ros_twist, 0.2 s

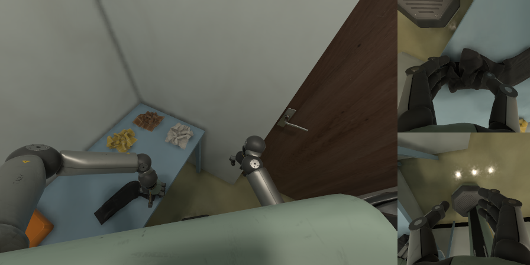R 381 -271 935, 2 0 -100, -65 -76 -1, 57, tips 0 -38 145, 23 36 147, 0 36 147, -23 36 147. L 357 202 823, 1 14 -99, 9 99 14, 54, tips 0 37 145, 23 -35 147, 0 -35 147, -23 -37 147. Base. Head -9 54. Camera 126 -11 1657, 57 -9 -81, -15 -99 0

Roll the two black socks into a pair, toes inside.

right_twist: {linear: {x: 0.000, y: 0.000, z: 0.000}, angular: {x: 0.00, y: 0.00, z: 0.00}}
right_gripper: {position: 0.057}
right_thumb: {thumb_x: 0.000, thumb_y: 0.000, thumb_z: 0.000}
right_index: {index_x: 0.000, index_y: 0.000, index_z: 0.000}
right_middle: {middle_x: 0.000, middle_y: 0.000, middle_z: 0.000}
right_ring: {ring_x: 0.000, ring_y: 0.000, ring_z: 0.000}
left_twist: {linear: {x: 0.000, y: 0.010, z: 0.001}, angular: {x: 0.21, y: -0.01, z: 0.00}}
left_gripper: {position: 0.045}
left_thumb: {thumb_x: 0.000, thumb_y: -0.013, thumb_z: 0.000}
left_index: {index_x: 0.000, index_y: 0.014, index_z: 0.000}
left_middle: {middle_x: 0.000, middle_y: 0.016, middle_z: 0.000}
left_ring: {ring_x: 0.000, ring_y: 0.021, ring_z: 0.000}
cmd_vel: {linear: {x: 0.000, y: 0.000}, angular: {z: 0.00}}
head: {pan: 0.00, tilt: 0.00}
